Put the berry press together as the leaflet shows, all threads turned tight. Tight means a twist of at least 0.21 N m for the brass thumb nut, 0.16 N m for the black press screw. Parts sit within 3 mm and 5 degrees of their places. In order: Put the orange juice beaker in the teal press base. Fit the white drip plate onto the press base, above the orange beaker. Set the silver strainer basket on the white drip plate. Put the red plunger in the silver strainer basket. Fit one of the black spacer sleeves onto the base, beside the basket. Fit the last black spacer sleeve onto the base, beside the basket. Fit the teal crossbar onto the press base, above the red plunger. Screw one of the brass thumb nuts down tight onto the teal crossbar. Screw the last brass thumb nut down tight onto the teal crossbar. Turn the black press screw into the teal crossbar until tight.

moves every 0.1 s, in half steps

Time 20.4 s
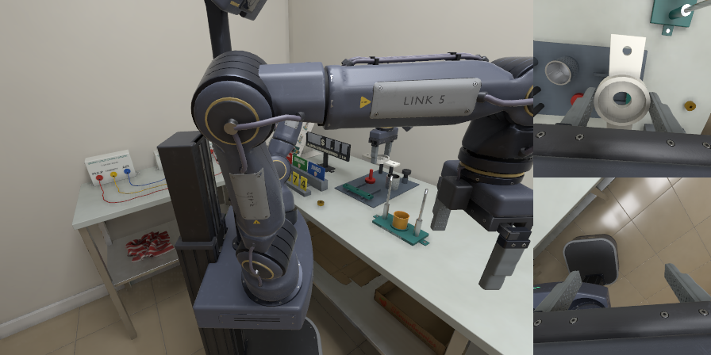C526 R567573323500600500494500400110e489513328 L607603482500600500415500448067e532521487

L503472369
L504474371500502500500
L503472369
L502474374
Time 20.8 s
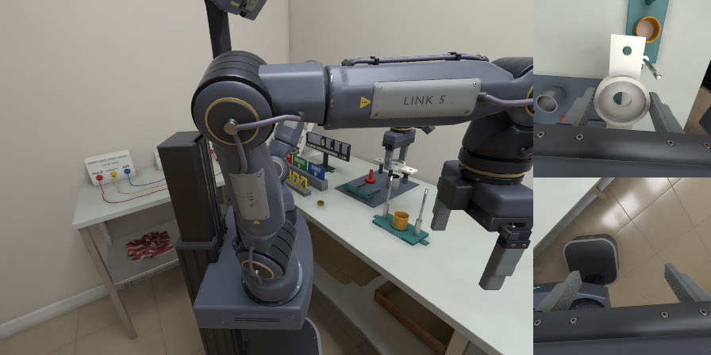C526 R567573323500600500494500400110e489513328 L608597455500600500414500449067e535520479

L501478382
L501488398
L501508437
L500522472
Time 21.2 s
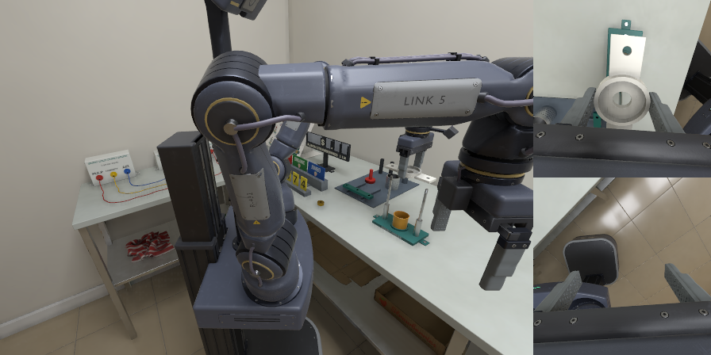C526 R567574323500600500494500400110e489513328 L608595434500600500414500449067e541521471

L498520497
hold
hold
hold
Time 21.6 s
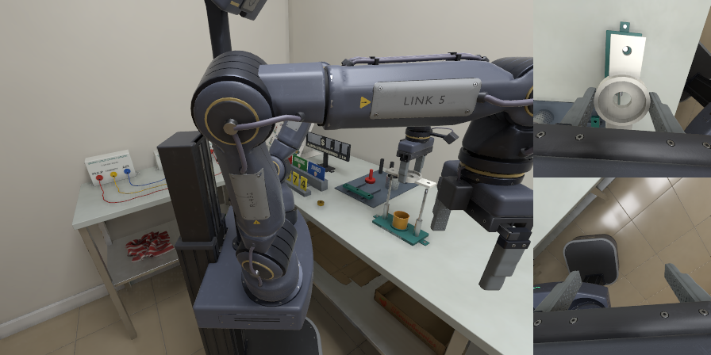C526 R567573323500600500494500400110e489513328 L608598433500600500414500449067e542522471

hold
hold
L499498503
L498498504
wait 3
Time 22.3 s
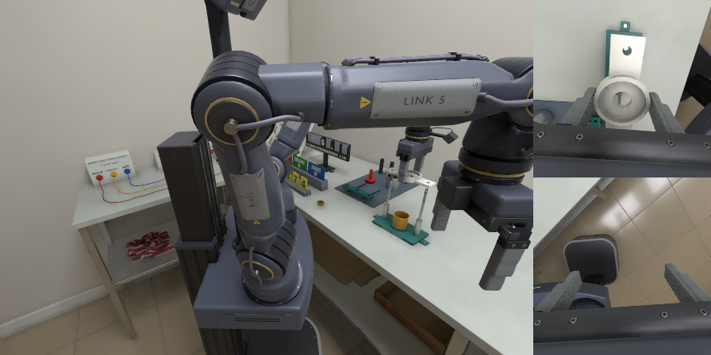C526 R567573323500600500494500400110e489513328 L608598434500600500414500449067e541521471

L498506501500502500500
L498512501
L498516501
L498516501
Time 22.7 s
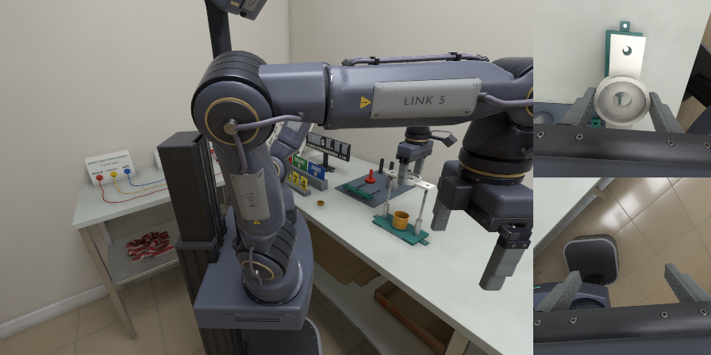C526 R567573323500600500494500400110e489513328 L608601434500600500414500450067e542522471

L498514501
L498512501
L498506501
L498502501
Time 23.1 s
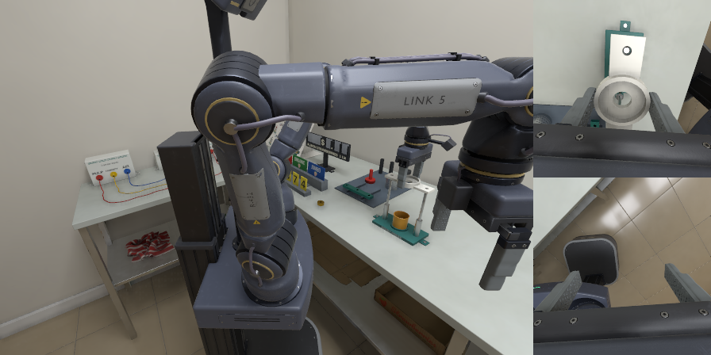C526 R567573323500600500494500400110e489513328 L608603434500600500414500450067e543522471

hold
hold
L498520501
L498544501
L498566501
